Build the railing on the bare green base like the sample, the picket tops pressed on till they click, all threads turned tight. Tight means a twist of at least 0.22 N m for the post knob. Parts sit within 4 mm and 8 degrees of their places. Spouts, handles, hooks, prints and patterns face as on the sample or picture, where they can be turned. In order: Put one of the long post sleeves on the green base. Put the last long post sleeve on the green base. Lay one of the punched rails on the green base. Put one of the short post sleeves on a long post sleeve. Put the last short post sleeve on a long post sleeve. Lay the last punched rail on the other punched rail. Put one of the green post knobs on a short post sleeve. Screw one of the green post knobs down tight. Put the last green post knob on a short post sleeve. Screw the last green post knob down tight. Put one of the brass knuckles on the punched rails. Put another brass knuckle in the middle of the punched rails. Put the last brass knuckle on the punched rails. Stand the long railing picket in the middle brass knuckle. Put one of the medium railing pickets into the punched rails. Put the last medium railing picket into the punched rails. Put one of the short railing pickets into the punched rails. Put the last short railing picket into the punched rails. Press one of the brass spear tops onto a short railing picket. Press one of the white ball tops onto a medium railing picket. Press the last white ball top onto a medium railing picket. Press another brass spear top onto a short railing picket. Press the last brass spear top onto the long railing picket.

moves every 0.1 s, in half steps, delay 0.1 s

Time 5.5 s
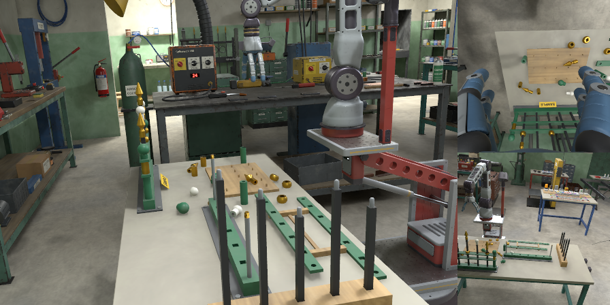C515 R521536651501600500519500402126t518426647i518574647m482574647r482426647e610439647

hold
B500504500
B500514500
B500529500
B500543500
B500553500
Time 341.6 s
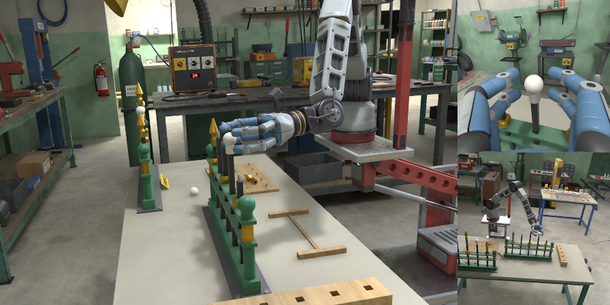C515 R498555472410506457457501590041t518472647i518529647m482529647r482472647e580476553

R544498567491512486500m500501500
R533500601483524474500
R520498616473534465500
R510500616463542464500
R503498605456548465500
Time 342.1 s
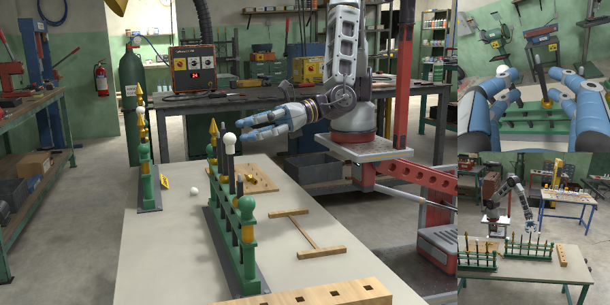C515 R507555495406519473477523595042t518471647i518530647m482530647r482471647e587465561

R495500593453550466500
R491498581452550470500
R485498574450552474500
R484500567451552478500
R482498562452552481500
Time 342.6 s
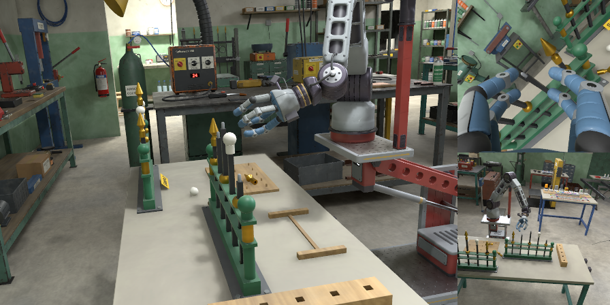C515 R506555519408539502528562573043t518471647i518530647m482530647r482471647e589457572

R481498559452552481500
R480498556451554482500
R478500554452554485500
R477498551453554488500
R475502550453556488500
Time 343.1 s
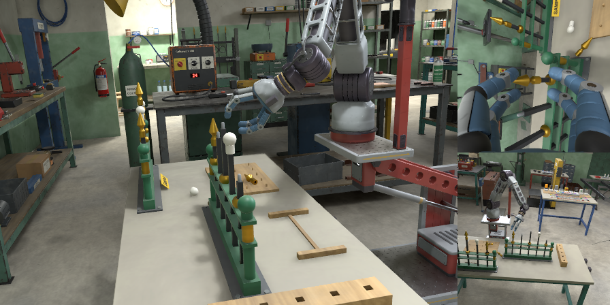C515 R501555535422558523562577516043t518471647i518530647m482530647r482471647e586453580

R474506548453556488500
R475508546454558490500
R473510545456558491500
R471516545459560490500
R472520543461560491500
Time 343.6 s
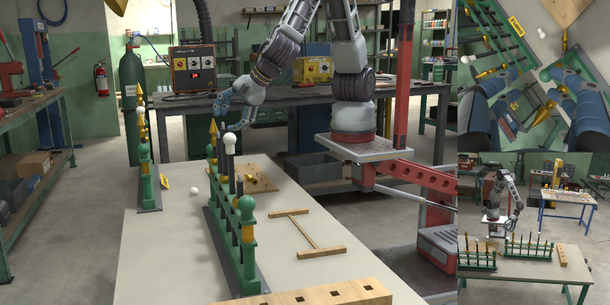C515 R495558548443576530559564450043t518471647i518530647m482530647r482471647e581452587

R472526538461560491500
R472526538462562491500
R470530537464564492500
R471534536464564492500
R469538535464564492500
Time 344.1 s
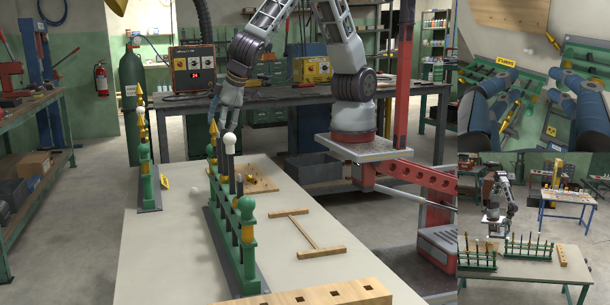C515 R488566559467590527519534408043t518471647i518530647m482530647r482471647e571454591

R470540533467564491500
R468544530470564490500
R468546530470564490500
R468550530471566491500
R468552530472568489500
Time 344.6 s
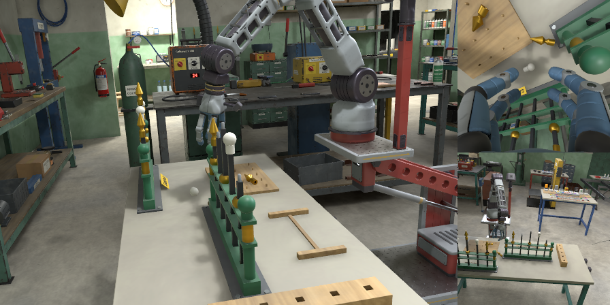C515 R480578567487598512462506408043t518471647i518530647m482530647r482471647e559459595

R467556530473568487500
R463560533475566488500
R461566534477566487500
R457572537477568487500
R457580539479564487500
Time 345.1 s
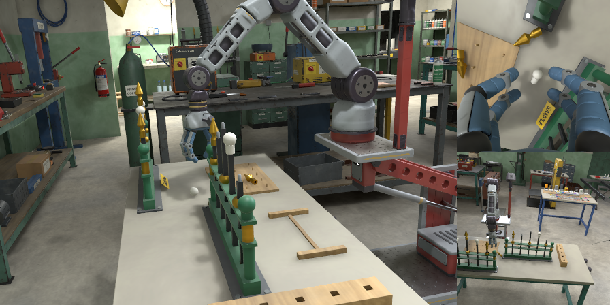C515 R471594575501600493414497449043t518471647i518530647m482530647r482471647e543469602

R459582537484554487500
R473572524490534492500
R490556509497514497500
R497530501
hold
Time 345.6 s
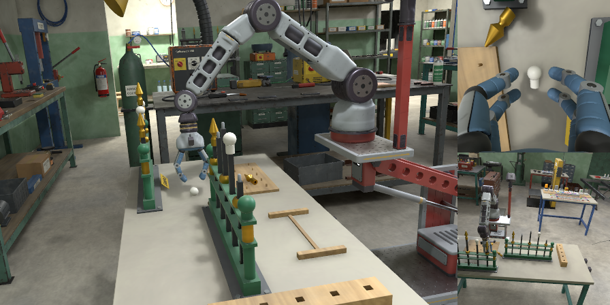C515 R464613581505598482402501481043t518471647i518530647m482530647r482471647e529483607

R500498500
hold
R501502498
R501522498506500502500
R498544499510500502500
R498552499
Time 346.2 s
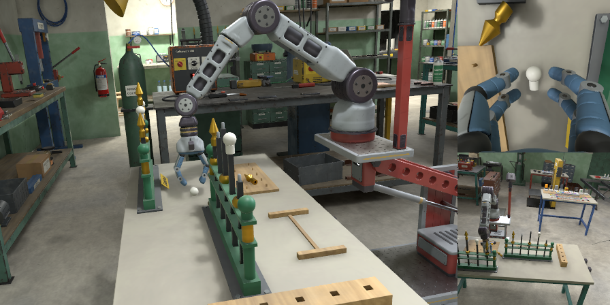C515 R464616581503599485402500481043t518471647i518530647m482530647r482471647e527484606

R498544499504500501500
R502524501
R500508500
R500500500
Rt500503500i500498500m500498500r500502500
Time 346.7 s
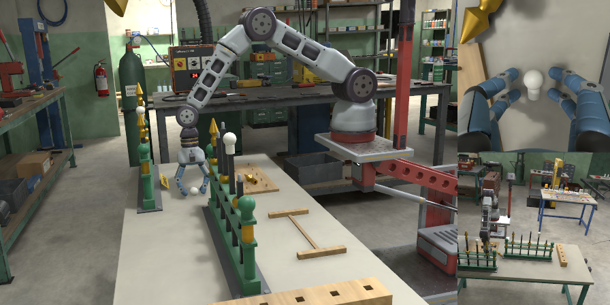C515 R464624581503599487402500481043t518471647i518530647m482530647r482471647e524490604

Rt500506500i500495500m500495500r500505500
Ri500495500
Rt500506500i500495500m500495500r500505500
Rt500506500i500495500m500495500r500505500
Rt500506500i500495500m500495500r500505500
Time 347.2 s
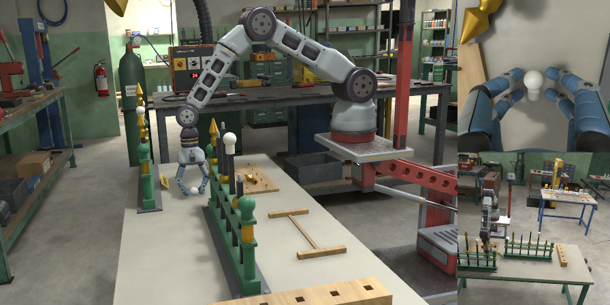C515 R464624581503599487402500481030t518478647i518524647m482524647r482476647e524490604

Rt500506500i500495500m500495500r500505500
Rt500506500i500495500m500495500r500505500
Rt500506500i500495500m500495500r500505500
Rt500501500i500495500m500495500r500505500
Rt500500499i500499499m500495500r500505500
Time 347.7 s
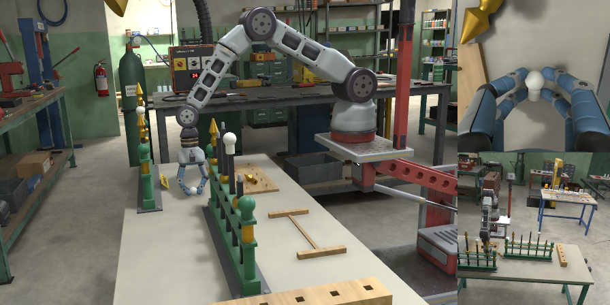C515 R464624581503599487402500481017t518486648i518519647m482517647r482483647e524490604

Rt500503499i500497499m500499500r500501500
Rt500512495i500487495m500489495r500511495
Rt500519492i500476490m500478489r500522489
Rt500523489i500469485m500471485r500529485
Rr500527486
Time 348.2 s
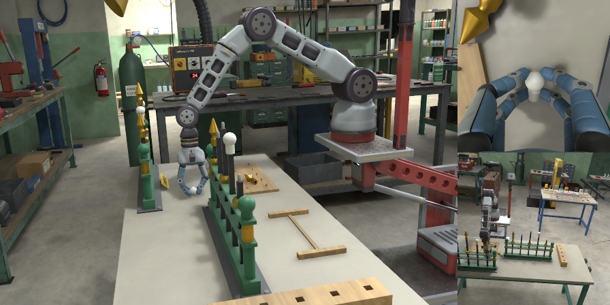C515 R464624581503599487402501481013t518487646i518517646m482515646r482486646e524490604

Rt500521490
Rt500520490
hold
R500494500
R500472500
R501444498500496500500
R504412489506474507500
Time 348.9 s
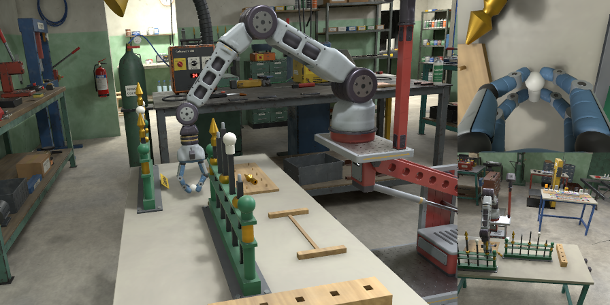C515 R464620581503599487402501481012t519488646i518517646m482515646r482486646e525489604

R510394480512450513500
R513394473517438516500
R510410474521432513500
R510420474524430510500
R510426476526430510500
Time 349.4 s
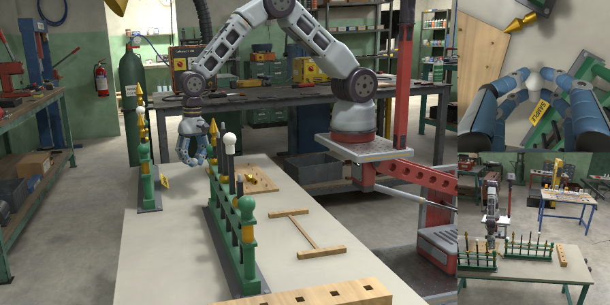C515 R466595576495600501424497435012t519488646i518517646m482515646r482486646e539473601

R510430476529432509500
R511434478529434507500
R508438480532434506500
R510440480535434505500
R510442480537436504500
